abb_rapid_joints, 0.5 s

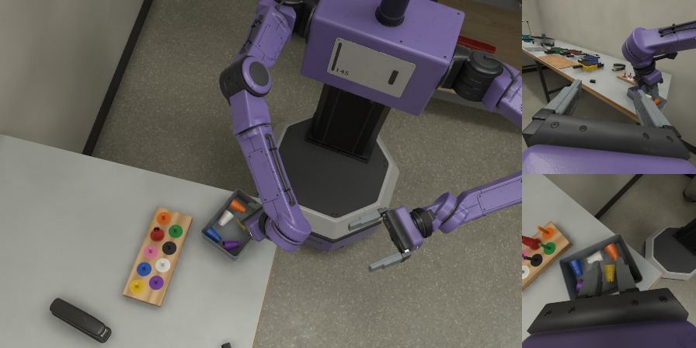R joints 108 4 53 59 -13 -138 36, 539 -152 77, -31 -53 -79, -86 50 0, 28. L joints 106 71 60 124 113 -14 -22, 550 126 176, 68 -73 -7, -73 -68 -5, 94. Torso joints 645. Camera 1102 -16 1530, -42 -9 -90, -35 93 7
T_ROB_R: MoveAbsJ [107.7,4.3,53.4,59.4,-13.2,-138.3,36.4], vmax, fine, tool0;
T_ROB_R: g_MoveTo 27.9;
T_ROB_L: MoveAbsJ [106.4,71.4,59.8,124.0,112.8,-13.7,-21.7], vmax, fine, tool0;
T_ROB_L: g_MoveTo 94.0;
Set_torso [645.0];

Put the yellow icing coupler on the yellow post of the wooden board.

T_ROB_R: MoveAbsJ [106.1,4.4,53.2,59.5,-15.1,-136.1,36.2], vmax, fine, tool0;
T_ROB_R: g_MoveTo 0.0;
